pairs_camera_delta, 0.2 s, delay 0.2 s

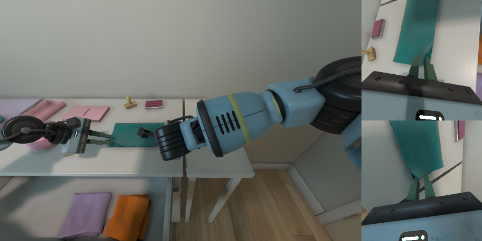R -30 72 498, -6 13 99, 2 -99 13, 14. L -276 72 500, 60 25 76, -1 95 -30, 14. Base. Head 0 42. Camera 1243, 0 -74 -67

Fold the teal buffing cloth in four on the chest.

R: position x=+15 y=-7 z=-32 rotation rx=-2.3 ry=+0.9 rz=-0.2 grip=+26 | L: position x=-12 y=-11 z=-19 rotation rx=+0.1 ry=+1.1 rz=+4.3 grip=+31 | base forward=+0 left=+0 turn_left=+0.0
